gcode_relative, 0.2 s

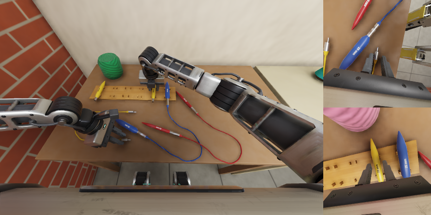R 539 44 38, 26 -1 -97, -3 -100 0, 32. L 265 162 29, -1 -40 -92, -100 4 0, 22. Base. Head 0 54. Camera 113 0 450, 59 0 -81, 0 -100 0

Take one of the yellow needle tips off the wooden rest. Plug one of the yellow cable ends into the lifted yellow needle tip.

T1 G91 G1 X0.3 Y0.1 Z-8.0
T2 G91 G1 X-0.3 Y0.3 Z-8.4
